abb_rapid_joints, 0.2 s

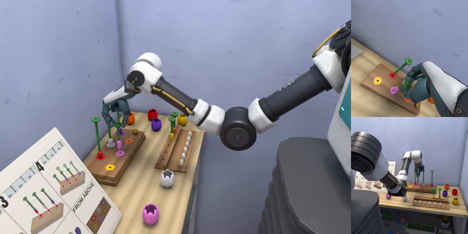R joints 38 3 83 2 -83 1, 619 -252 159, 0 0 -100, 100 -3 0, 22, tips 15 27 124, 24 63 125, 6 64 125, -10 41 62, -21 39 56. Torso joints 418. Base. Camera 292 452 597, 16 -86 -48, -98 -20 3
MoveAbsJ [37.8,2.7,83.1,1.7,-83.4,1.1], vmax, fine, tool0;
g_MoveTo 21.7;
Set_thumb [15.2,26.9,124.3];
Set_index [24.1,63.3,125.1];
Set_middle [6.1,63.9,124.9];
Set_ring [-9.6,40.6,61.9];
Set_little [-21.5,39.4,56.3];
Set_torso [417.9];
Set_base [0.0,0.0,0.0];

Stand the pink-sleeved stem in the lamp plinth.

MoveAbsJ [37.6,3.2,82.6,2.2,-82.5,1.1], vmax, fine, tool0;
g_MoveTo 7.2;
Set_thumb [15.4,31.2,123.5];
Set_index [23.8,61.3,124.5];
Set_middle [6.0,62.1,124.3];
Set_ring [-9.7,40.7,62.0];
Set_little [-21.2,39.4,56.7];
